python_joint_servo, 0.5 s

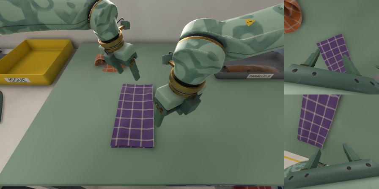R joints 132 28 -114 125 -95 75 35, 393 -77 956, 2 9 -100, 53 -85 -7, 72. L joints 119 23 -107 87 -93 76 1, 569 51 967, 11 -26 -96, -61 -78 13, 72. Torso joints 248. Base. Head 0 48. Camera 184 0 1280, 67 0 -74, 0 -100 0
right.servo_j([2.296, 0.497, -1.983, 2.177, -1.651, 1.311, 0.614])
right.gripper.move(0.072)
left.servo_j([2.074, 0.405, -1.870, 1.526, -1.632, 1.331, 0.026])
left.gripper.move(0.072)
torso.move(0.248)
base.move(0.000, 0.000, 0.000)
head.move(0.001, 0.839)

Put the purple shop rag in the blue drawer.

right.servo_j([2.278, 0.532, -1.987, 2.123, -1.644, 1.284, 0.205])
left.servo_j([2.038, 0.566, -1.821, 1.654, -1.588, 1.263, -0.323])
head.move(0.001, 0.837)
